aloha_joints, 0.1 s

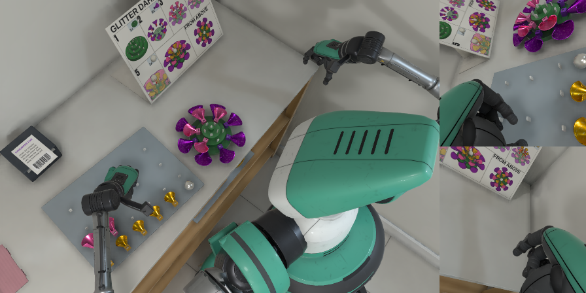R joints 104 103 -65 138 -92 80 -143, 388 -331 1032, -1 -1 -100, 100 -1 -1, 52, tips 15 1 125, 15 92 126, 6 43 74, -10 40 66, -22 39 59. L joints 117 98 -106 125 103 -57 -27, 421 306 904, 2 2 -100, -65 76 0, 12, tips 15 -28 124, 15 -66 125, 6 -43 74, -10 -40 66, -21 -39 59. Torso joints 190. Camera 27 384 1938, 31 -32 -89, -59 -80 8
[2.047, 1.712, -1.844, 2.177, 1.796, -0.998, -0.475, 0.12, 0.015, -0.028, 0.124, 0.015, -0.066, 0.125, 0.006, -0.043, 0.074, -0.010, -0.040, 0.066, -0.021, -0.039, 0.059, 1.815, 1.795, -1.137, 2.400, -1.598, 1.391, -2.503, 0.54, 0.015, 0.001, 0.125, 0.015, 0.092, 0.126, 0.006, 0.043, 0.074, -0.010, 0.040, 0.066, -0.022, 0.039, 0.059, 0.190]

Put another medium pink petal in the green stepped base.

[2.097, 1.775, -1.873, 1.990, 2.053, -1.260, -1.039, 0.12, 0.015, -0.028, 0.124, 0.015, -0.066, 0.125, 0.006, -0.043, 0.074, -0.010, -0.040, 0.066, -0.021, -0.039, 0.059, 1.814, 1.793, -1.138, 2.400, -1.600, 1.391, -2.502, 0.54, 0.015, 0.001, 0.124, 0.015, 0.092, 0.126, 0.006, 0.043, 0.075, -0.010, 0.040, 0.066, -0.021, 0.039, 0.060, 0.190]
